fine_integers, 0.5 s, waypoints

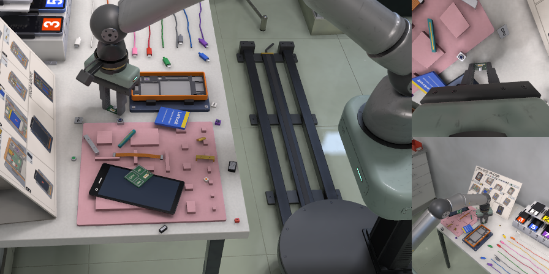R 681 -60 7, 0 0 -100, 85 -52 0, 28. Camera 645 898 918, -13 -68 -72, -99 10 8
68149,-5960,709,-27374,-15392,-10,2761

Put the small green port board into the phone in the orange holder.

67708,-6052,2669,-27842,-14522,-13,2529
